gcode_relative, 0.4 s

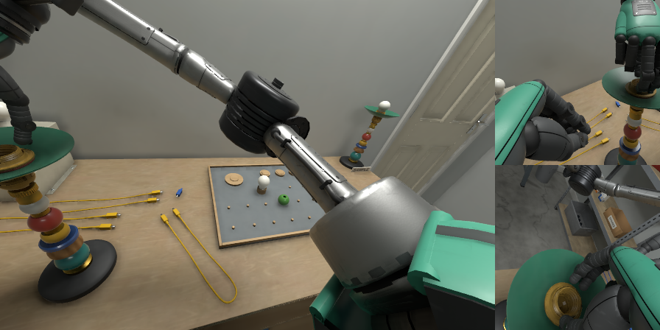R 526 46 323, 0 2 -100, -41 91 2, 40, tips 15 19 124, 24 75 126, 6 74 125, -10 40 65, -22 40 59. L 565 209 317, -23 -57 -79, -73 63 -25, 0, tips 14 -43 124, 22 -52 126, 4 -52 125, -12 -51 122, -28 -53 109. Base. Head -41 24. Camera 173 -60 474, 58 -60 -55, -64 -76 15

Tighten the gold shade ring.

T1 G91 G1 X-0.8 Y0.3 Z-1.7 A0.3 B0.1 C5.9 S39.6
T1 M100 (little) 0.9 -0.8 0.0
